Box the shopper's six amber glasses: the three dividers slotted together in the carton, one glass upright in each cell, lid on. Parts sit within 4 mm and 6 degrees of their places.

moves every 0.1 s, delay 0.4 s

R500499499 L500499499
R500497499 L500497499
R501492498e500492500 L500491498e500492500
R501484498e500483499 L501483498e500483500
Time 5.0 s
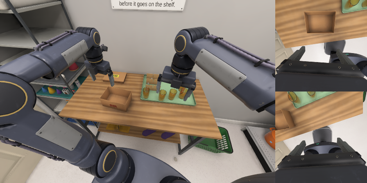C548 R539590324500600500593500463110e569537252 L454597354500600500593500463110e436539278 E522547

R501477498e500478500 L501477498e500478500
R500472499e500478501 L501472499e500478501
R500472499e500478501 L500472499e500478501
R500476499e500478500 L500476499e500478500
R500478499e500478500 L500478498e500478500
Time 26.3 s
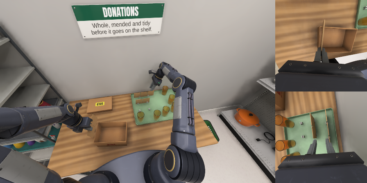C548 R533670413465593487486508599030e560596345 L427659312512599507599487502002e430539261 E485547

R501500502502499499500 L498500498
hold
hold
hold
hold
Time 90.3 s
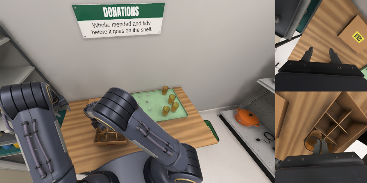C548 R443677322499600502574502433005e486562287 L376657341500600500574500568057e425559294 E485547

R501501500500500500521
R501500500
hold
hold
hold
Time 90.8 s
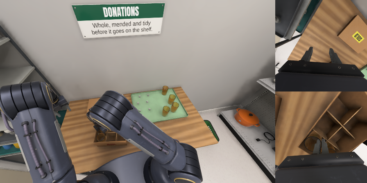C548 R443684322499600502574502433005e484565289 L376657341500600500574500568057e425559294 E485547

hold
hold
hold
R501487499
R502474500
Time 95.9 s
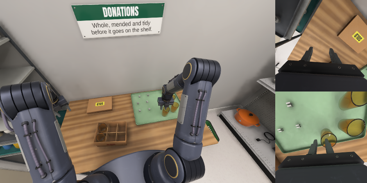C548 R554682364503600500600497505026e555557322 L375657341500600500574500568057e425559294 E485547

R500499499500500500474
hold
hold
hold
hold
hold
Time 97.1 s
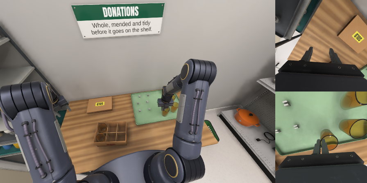C548 R554684364503600500600497505005e555558323 L375657341500600500574500568057e425559294 E485547

R489446494500498500500
R477452490500495500500
R463465485500492500500
R453481480500490500500
R446494477500488500500
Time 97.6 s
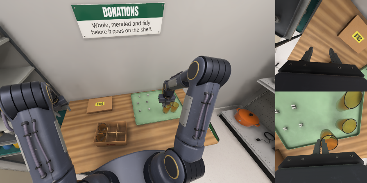C548 R554666364503600500600497505005e557548309 L375657341500600500574500568057e425559294 E485547

R445499476500488500500
R446501477500488500500
R447502477500488500500
R447502477500488501500
R446501476500488501500
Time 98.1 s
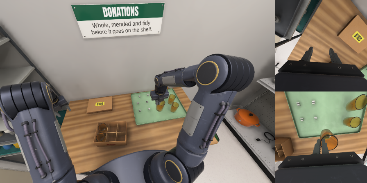C548 R529654354503600501597497524005e553542301 L375657341500600500573500568057e425559294 E485547

R446501477500489500500
R445501477500488500500
R446501477500488500500
R447501477500488501500
R447502477500488501500
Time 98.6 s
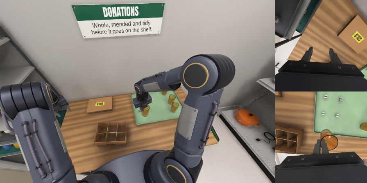C548 R504655343503600501591497542005e540542301 L375657341500600500574500568057e425559294 E485547

R447502477500489500500
R450501479500489500500
R454500480500490501500
R462500483500491501500
R469500486500493500500
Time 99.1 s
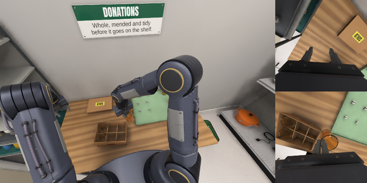C548 R473656331503600502578497562005e524546302 L376657341500600500573500568057e425559294 E485547

R478500490500495500500
R484500493500496500500
R492500496
hold
hold
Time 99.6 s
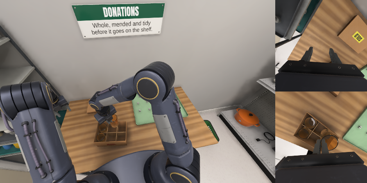C548 R454657323502600502569497572005e511550301 L376657341500600500574500568057e425559294 E485547

hold
hold
hold
hold
hold
hold
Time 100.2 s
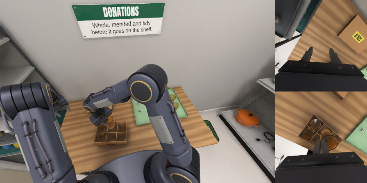C548 R451657322502600502567497574005e510551301 L376657341500600500573500568057e425559294 E485547

R503499500
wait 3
R501509499
R501520499
R501529499
R502533499
R502535499
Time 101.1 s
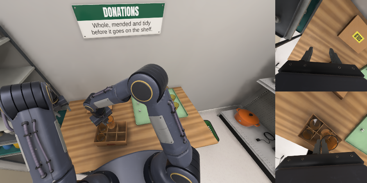C548 R451658322502600502567497574005e509551302 L376657341500600500574500568057e425559294 E485547

R501533499
R501529499
R501522499
R501516499
R501511499
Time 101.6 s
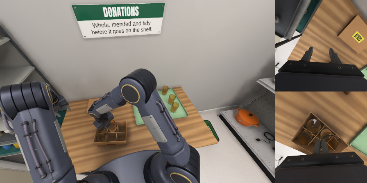C548 R452675322502600502567497574005e501559305 L376657341500600500574500568057e425559294 E485547

R501506500
R501502500500500501521
hold
R501499499
hold
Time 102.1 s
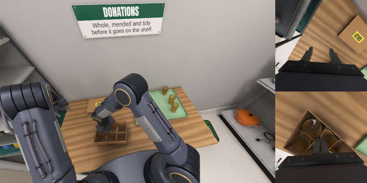C548 R452684322502600502567497574005e497563307 L376657341500600500574500568057e425559294 E485547

hold
hold
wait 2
R502488499
R502475500
R506463502
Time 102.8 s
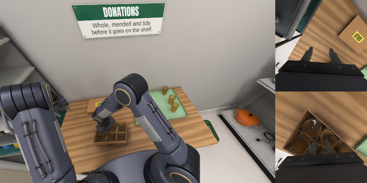C548 R451684322501600502567498574026e497563307 L376657341500600500574500568057e425559294 E485547

R513461504
R527470510
R541485516
R549496520
R552500522
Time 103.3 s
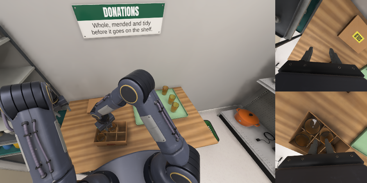C548 R455669323501600502567498574026e505556305 L376657341500600500573500568057e425559294 E485547

R553502521
R552502521
R551502521499500500500
R551502521
R552502521
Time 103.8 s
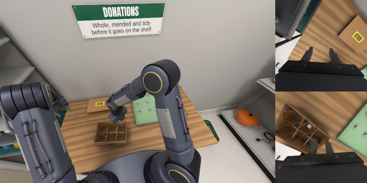C548 R478668333501600502567498574026e522550308 L376657341500600500574500568057e425559294 E485547

R552502521
R550502521500500501500
R552503521
R552502521
R551502521
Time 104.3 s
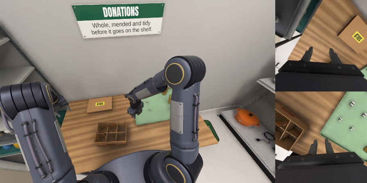C548 R504669344501600501567499574026e540548312 L376657341500600500574500568057e425559294 E485547

R550502521
R551502521500500500500
R550502520
R550502521
R552502522500500500500
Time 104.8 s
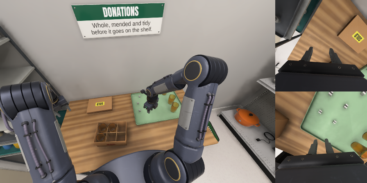C548 R530671356500600500567500574026e555550314 L375657341500600500574500568057e425559294 E485547

R552502521499500500500
R552503521
R550502521
R546502519
R543501517500500500500
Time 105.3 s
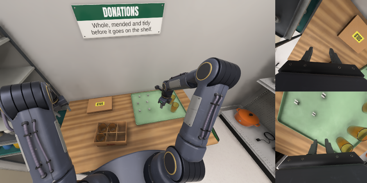C548 R557672367499600499567501574026e568555316 L375657341500600500574500568057e425559294 E485547

R536501514
R529501512
R521500509
R515500506
R508500502
